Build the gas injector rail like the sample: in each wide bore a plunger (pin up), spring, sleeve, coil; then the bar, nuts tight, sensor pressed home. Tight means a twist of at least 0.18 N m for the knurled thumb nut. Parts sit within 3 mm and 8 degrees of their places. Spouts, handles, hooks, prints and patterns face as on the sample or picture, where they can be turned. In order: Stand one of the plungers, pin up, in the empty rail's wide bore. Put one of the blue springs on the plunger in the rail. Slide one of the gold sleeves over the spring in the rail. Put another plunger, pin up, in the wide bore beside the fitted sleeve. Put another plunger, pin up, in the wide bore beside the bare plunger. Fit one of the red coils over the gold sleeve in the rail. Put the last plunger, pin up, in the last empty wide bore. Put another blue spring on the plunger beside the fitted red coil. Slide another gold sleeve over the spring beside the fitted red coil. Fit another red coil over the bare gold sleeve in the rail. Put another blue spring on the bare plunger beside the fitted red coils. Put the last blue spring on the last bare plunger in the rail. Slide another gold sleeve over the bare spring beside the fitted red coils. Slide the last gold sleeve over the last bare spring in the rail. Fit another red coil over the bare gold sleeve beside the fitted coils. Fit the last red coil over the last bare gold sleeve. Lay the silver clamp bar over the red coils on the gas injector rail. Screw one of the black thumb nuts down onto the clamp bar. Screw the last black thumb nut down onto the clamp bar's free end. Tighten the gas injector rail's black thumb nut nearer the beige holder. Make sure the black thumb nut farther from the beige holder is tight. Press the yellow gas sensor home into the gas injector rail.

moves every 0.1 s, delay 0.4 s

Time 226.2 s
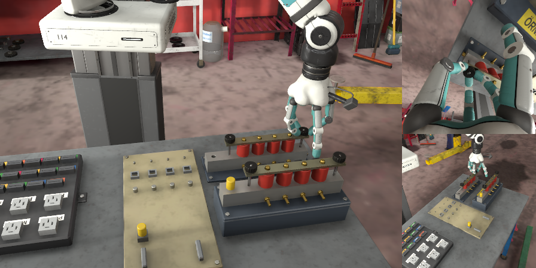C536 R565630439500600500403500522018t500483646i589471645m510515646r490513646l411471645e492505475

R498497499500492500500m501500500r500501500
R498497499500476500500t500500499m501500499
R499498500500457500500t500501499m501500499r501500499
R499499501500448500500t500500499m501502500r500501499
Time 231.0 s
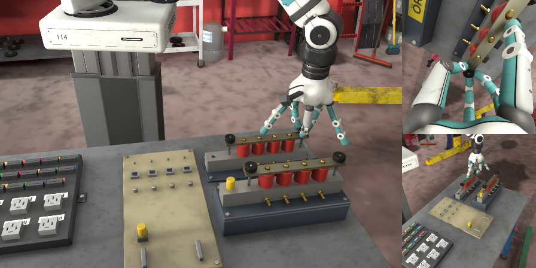C536 R565630439500600500532500595019t500484645i594470643m511514646r490515646l403468642e491505474

R499497499500554500500i497501501m481478481r515474480
R499498499499554500500
R499498499499554500500
R499497499500554500500
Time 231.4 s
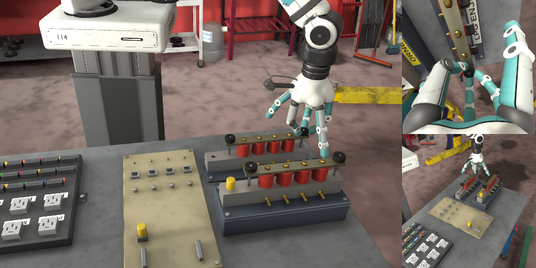C536 R565630439500600500585500552019t500484645i593470644m511514646r490515646l401468640e492505474

R499497499500553500500
R498498499500545500500
R498497499500525500500
R498497499500508500500
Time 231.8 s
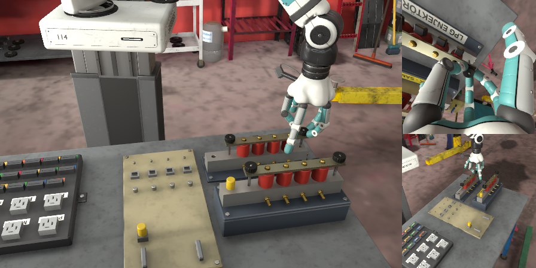C536 R565630439500600500597500475019t500484645i591471644m511513646r491515646l400468640e492504475

Ri499500501m480479480r514473480
hold
R498497499500505500500
R498497499500520500500
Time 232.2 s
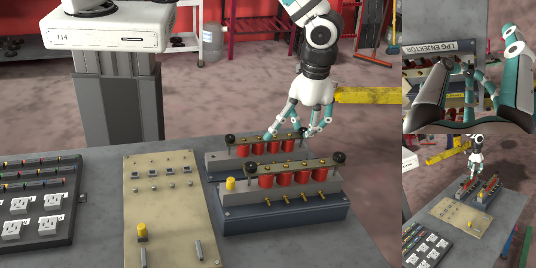C536 R565630439500600500565500424019t500483645i590471644m511513646r491515646l400468640e492505475

R498497499500533500500
R498497499500539500500
R498497499500540500500
R497497499500539500500
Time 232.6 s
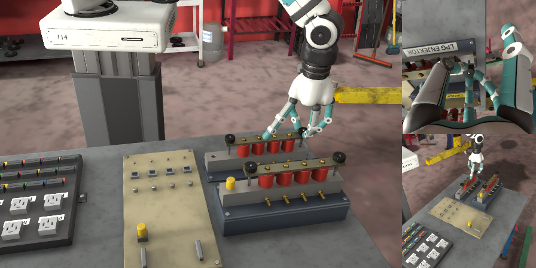C536 R565630439500600500559500419019t500483645i590471645m511514646r490515646l400468640e492505475

R497497499499533500500
R497497499499519500500
R497497500500506500500
hold
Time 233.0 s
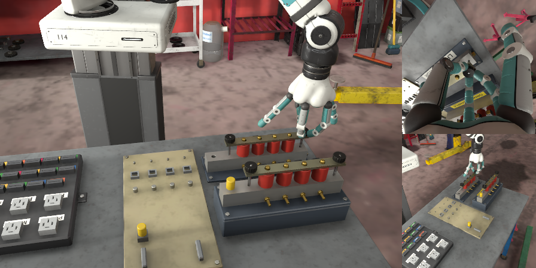C536 R565630439500600500514500401018t500483645i590471645m510513646r490515646l400468640e492505474

hold
R498497500500517500500
R498497499500534500500t501529479m480480481r513474480
R497497500500542500500
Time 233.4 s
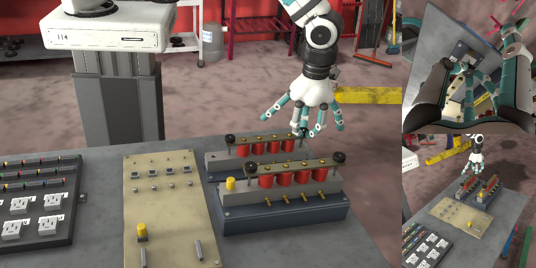C536 R565630439500600500482500402018t500483645i590471645m511513646r490514646l400468640e492504475

R497497500500540500500
R497497500500525500500
R498497500500509500500
hold
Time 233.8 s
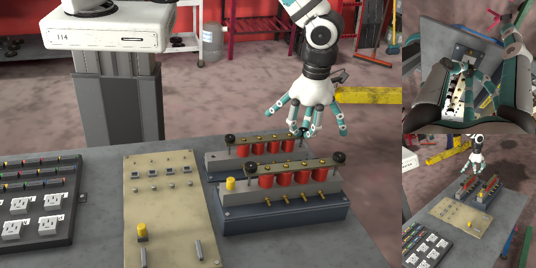C536 R565630439500600500459500409018t500483646i590471645m510513645r490514646l400468640e492505474

hold
R498497500500517500500
R497497500500535500500
R498497500500542500500
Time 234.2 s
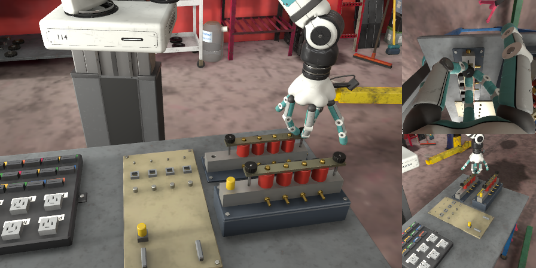C536 R565630439500600500428500430018t500483646i590471645m510513645r489514646l400468640e491505474

R498497501500540500500
R498497501499526500500
Rt501529478m479482481r512472480
R498497500500502500500
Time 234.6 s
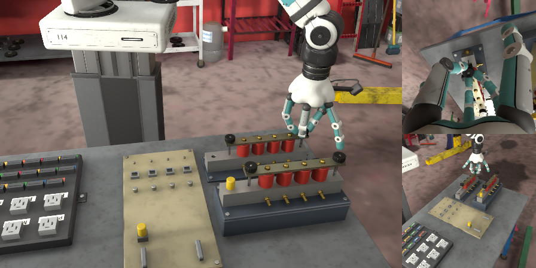C536 R565630439500600500410500456018t500483646i590471645m510512645r490514646l400468640e491505474

hold
Rt501529479m478483481r510471480
R498497501500503500500
R498497501500517500500
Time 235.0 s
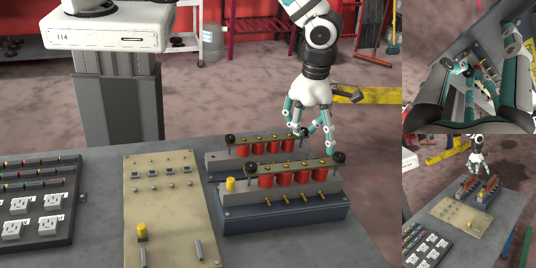C536 R565630439500600500401500485018t500483646i590471645m511512645r491515646l400468640e491504475

R498497501500529500500t501529479
R498497501500523500500t501529479
Rt501529479r510470480
Rt501529478m478484482r510470479
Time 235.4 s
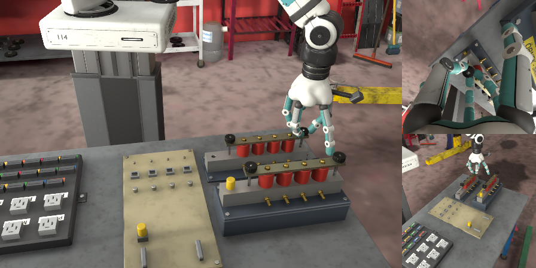C536 R565630439500600500401500490018t500483646i590471645m511512645r491515646l400468640e491504474

Rt501529479m480486484
R499499502t501529479r512469478
Rt501529479
Rt501529479
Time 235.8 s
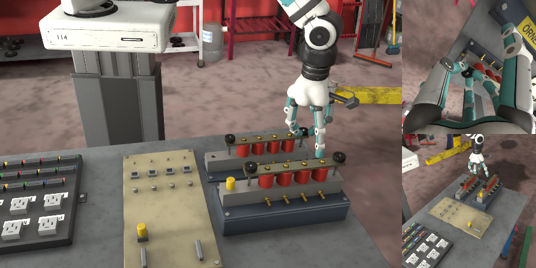C536 R564630438500600500401500515017t500483645i590471645m509510644r489515647l400468640e491504474

Rt501529479m482487485
Rt501525483m485488488r512473481
R500498504500499500500t500511494m493495496r505488494
R500497505500497500500t500499500m499500500r500499500
R500498505500496500500m500500499r499500500
R500498504500495500500m499500499
R499499503500480500500t500500499m499500498r499500499
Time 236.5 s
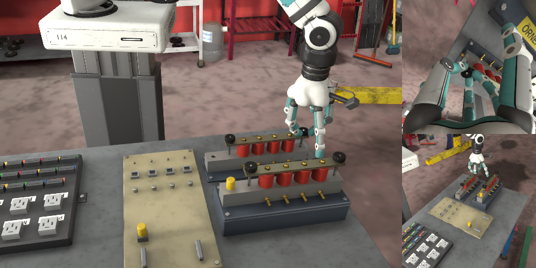C536 R564630438500600500401500515017t500483645i590471645m508511644r489515647l400468640e491505474

R499499503499460500500t500499499m499501498r498501499
R499499502499449500500t500494499i505498497m502505499r496505499l497499498
R499498502500447500500t500493500i513496492m504507500l494498496
R499498501500447500500i515495491m505507501r498503500
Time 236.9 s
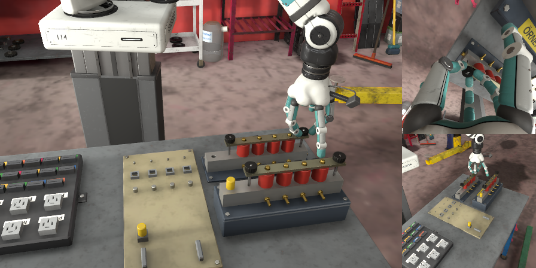C536 R565629438500600500401500511022t500481646i590471645m511513646r488517648l400468640e491504474

R499499500500447500500t500499501i518494487m502503502r501499500l489496490
R499499500500447500500t500503501m499499501r503496500
R499499501500448500500
R499499501500448500500t500504500m497496500r503496500
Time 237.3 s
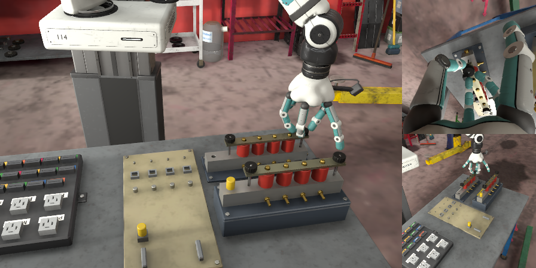C536 R565629439500600500415500447032t500475645i595469642m513517645r485520646l398467639e491504475

R499499501500449500500t500505500r503496500
R499499501500464500500t500505500m498496500r503496500
Rt500505500m497496500r503496500
R499499501500497500500t500501500m497496500r501500500
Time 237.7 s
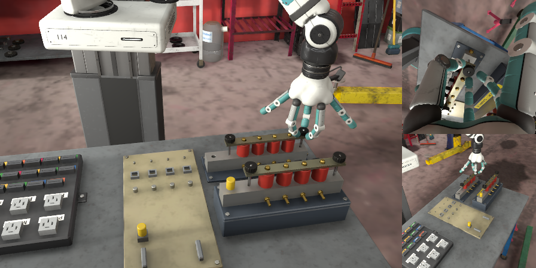C536 R565629439500600500477500403032t500476647i612464630m514520646r487518647l392465634e491504475

Rt500504498m498498499r503497498
Rt500516490i498501501m492489492r510487491l498500498
Rt500524485i495502504m488483487r514481486l501501501
Ri494502505l504501503
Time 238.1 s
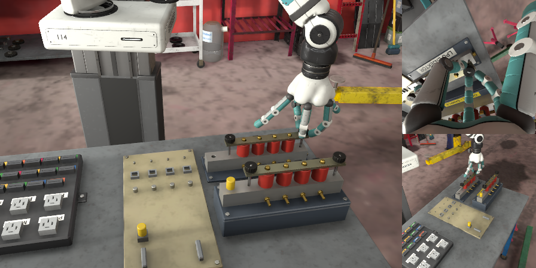C536 R565629439500600500528500404023t500480647i612463630m512516647r489515647l392465633e491504475

R499498501500507500500i494502505l504501503
R499498500500523500500i494502505l503501503
R499498500500536500500i494502504r512482487l501501501
R500498501500542500500t500523485i494502504m485484487r511480486l501500500
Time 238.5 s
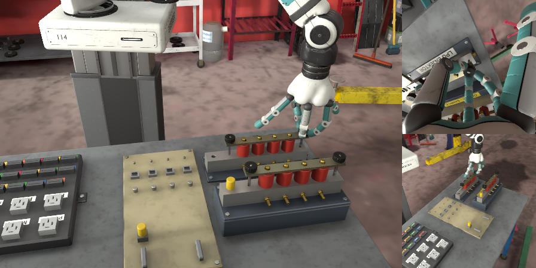C536 R565630439500600500528500404019t500482646i609464632m510515646r490514647l393465635e491504475

R499498501500536500500t500522486i494502504m484487488r508480487
R499498500499520500500t500524484i493502504m481487487r507476485l502500501
Rt500527481i493502504m478486484r507472482l505502503
R497498501500501500500t500529478i494502503m478486483r508470480
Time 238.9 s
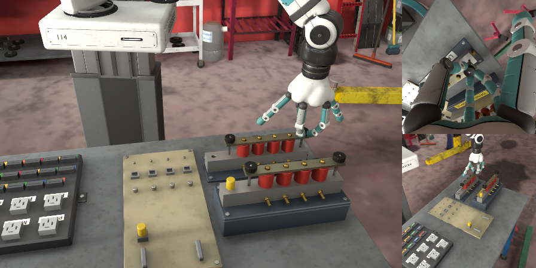C536 R565630439500600500499500400019t500483646i602467638m513512646r493515646l399467639e491504475

Rt501529478i495502503r508469479
Rt501529478r507469479l503501502
R497498501500506500500t501529479m478487484r507468479l503501501
R497498501500521500500
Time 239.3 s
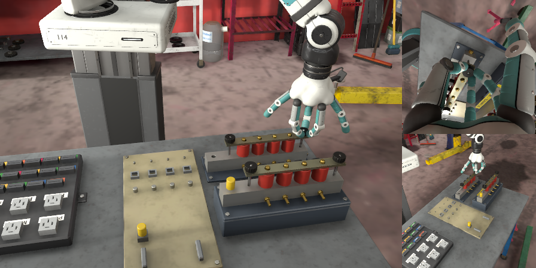C536 R565630439500600500467500406018t500483646i596469642m513509645r495517646l401468640e492505475

R497498501500528500500t501529478i499500500m477488484r506467478
R496498501500519500500t501529479m477490485r506466478l503501501
Rt502528479m479492487r505465477
Rt502529479
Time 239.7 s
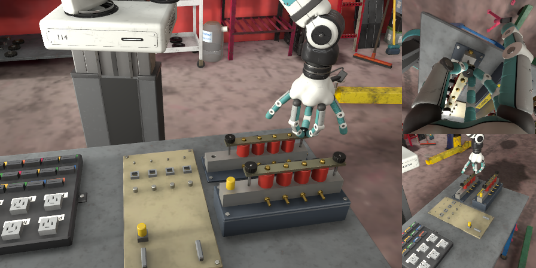C536 R565630439500600500466500406018t500483645i590471645m513509645r495517646l406470643e492505475

Rt502529479m480493488
R499499501500500500500t502529478r505464476
Rt502529478
R497499503t502528478m483494490r505464475
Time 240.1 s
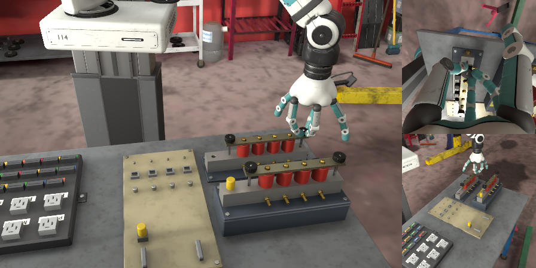C536 R566629438501600500440500420016t500484645i589471645m511508644r495517646l410471644e491504474

Rt500522483m492486488r514475480
hold
Rt500512493m496493495r507486492
Rt500499501m499504502r494503504
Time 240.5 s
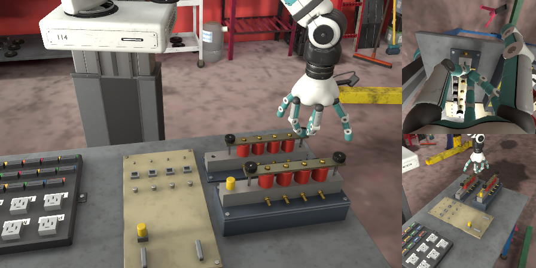C536 R567629437502600499440500420008t500489642i589471645m503507641r494515646l411471645e492505474

Rm498508503r493505504
Rt500496501i503499499m499510504r492506504l497499499
Rt500497500m501507503r493505503
Rt500496500m501507502r494503502
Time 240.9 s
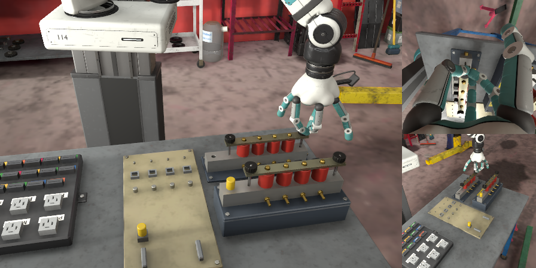C536 R567629437502600499440500420003t500490642i589471645m506500638r501512642l411471645e492504474

Rt500491502i504499497m504510503r492505501l496499498
Rt500485504i512496493m508516505r490506501l488496493
Rt500484504i513496492m510519507r489503500l487496492
Rt500493502i513496491m512521508r494500500l488496491
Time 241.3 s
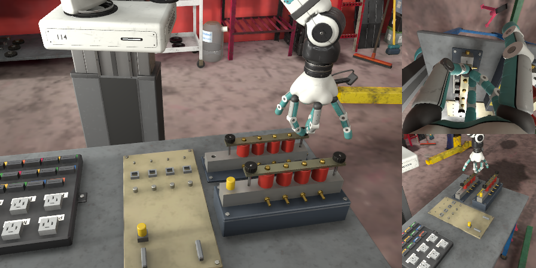C536 R566628438501600499440500420011t500488642i592470644m506506640r496519646l408470644e491504475

Rt500500501i505498495m513521509r498498500l492497493
Ri505499496m506508504l493498494
Ri506498495m499497500l495498496
Rm497493499
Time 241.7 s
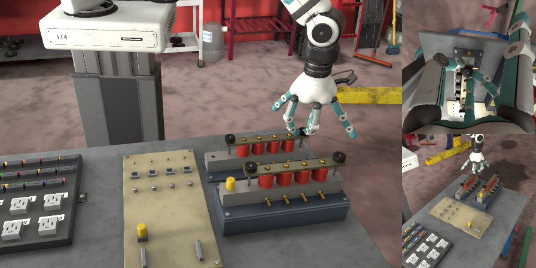C536 R566629439501600499440500420032t500472646i604466637m509513640r485523646l396466637e492504475

Rm497494499
Ri502499498
Rl499500499
hold
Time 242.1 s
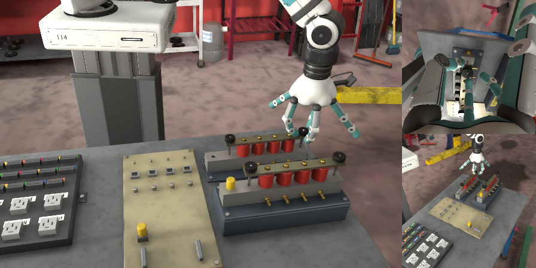C536 R566630438501600500440500420041t500473647i611464631m518526647r484522646l388463630e492505474

hold
R499499501500500501500l498499498
hold
hold
Rl499500499
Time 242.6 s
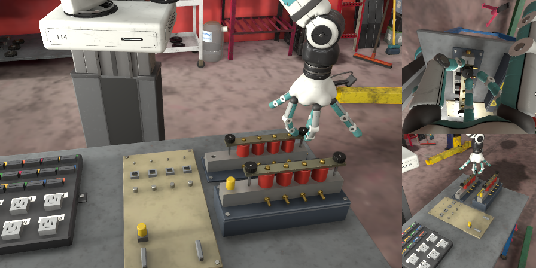C536 R566629438501600500440500420037t500473647i613463629m516521647r484522646l389464631e492505474

hold
R499499501t500502500m499499500r501499500
R496499502500497500500t500503499m498498499r501498499l500500499
R492500504500493500500t500510495i498501502m494492496r505493496l501500501
R493499503500487500500t500501500i500501500m500499500r500501500l498499498
R497499502500481500500t500505498i499501501m497496498r503497498l499500499
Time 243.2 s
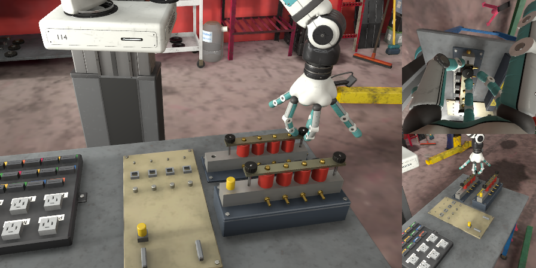C536 R566630438500600500440500420037t500473647i613463629m516521647r484522646l388463630e492505474

R499499501500478500500t500509496i496501504m495493496r505493497l502501502
R499500501500478500500t500496502i501499499m502502501r499501502l497499498
R499499501500478500500t500493503m504503502
R499499501500478500500t500494503r497504503
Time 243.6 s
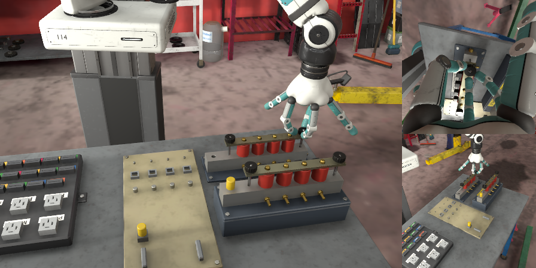C536 R564630439500600500449500414027t500480644i612464630m513517645r487518644l390464632e491504475

R499499501500478500500t500498501m501501501r501498501
R499499500500479500500r502496500l499500499
R499499500500479500500r503496500
R499499501500480500500r503496500
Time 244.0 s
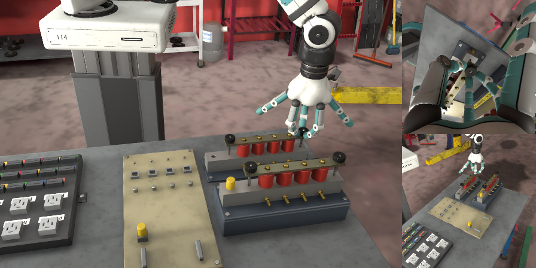C536 R564630439500600500475500403026t500479645i611464631m512519645r488517645l390464632e491504475

R499499501500487500500r503496500
Rt500502499m499499499r501499499
Rt500514493i499501501m493490494r507491493l500500499
R499499501t500525486i496501504m487482488r513483486l502501502
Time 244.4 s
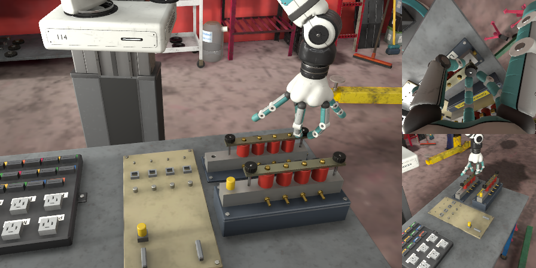C536 R564630439500600500512500401030t500475647i613463629m515520647r488516647l389464631e491504475

Rt500527481i494502506m484477483r517477480l505501504
R499498502500503500500t500521486i494502505m485480486r516481484l506502505
R499498502500521500500t500519487i493502506m486481486r515482485l506502505
R499498502500537499500t500522484i494502504m484479484r517480483l506502504
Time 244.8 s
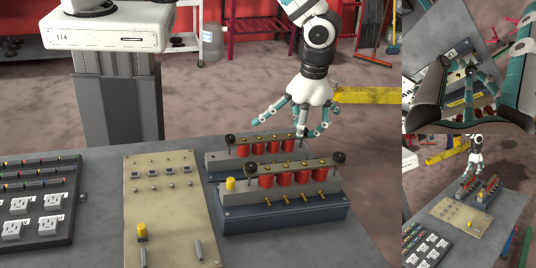C536 R564630439500600500523500403024t500480645i612464630m513518646r489514646l390464632e491504475

R500498501500529499500i497501502r515479483
R501497501500513500500i497501502m478482483r512479483l502501502
Ri495502503m476483483r509478484l505501503
R502498501
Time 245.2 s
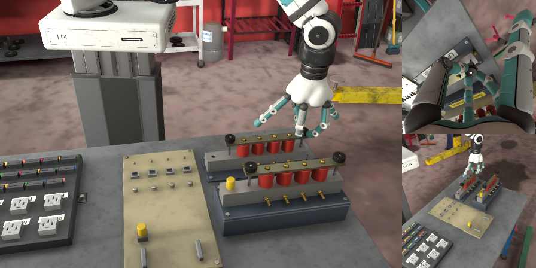C536 R564630439499600500518500402019t500485643i605466636m513516645r490512645l395466636e491504475

R499499501500500500500
Ri496501502m487478484r508479485l502501501
hold
Rt500519486i496501502m503482492r510493493l502501501
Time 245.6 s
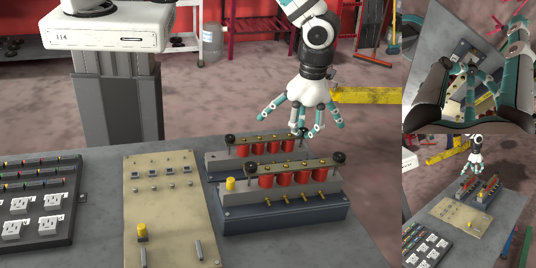C536 R563630439499600500485500401018t500484643i599468640m514516645r495513644l401468641e491504475

Rt500517487i497501502m501487494r512494492l502501501
Rt500517488i497501501l502501501
Rm500486493r513493491l502501501
Rt500518486m499485492r514493491l502501501
